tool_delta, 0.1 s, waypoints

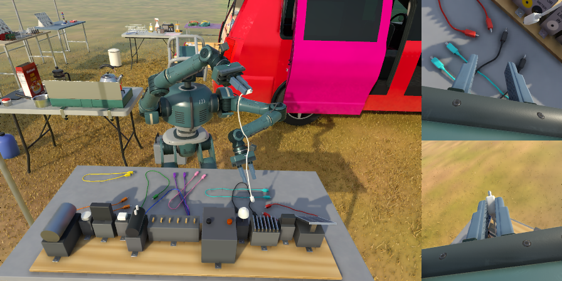R 124 295 809, 59 34 -73, -78 1 -62, 12. L 197 769 923, 31 77 -56, -88 0 -48, 42. Base. Camera 894, 1 52 85, 100 -2 0

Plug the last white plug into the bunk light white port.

R417519490498489501488 L500500500 B500500500
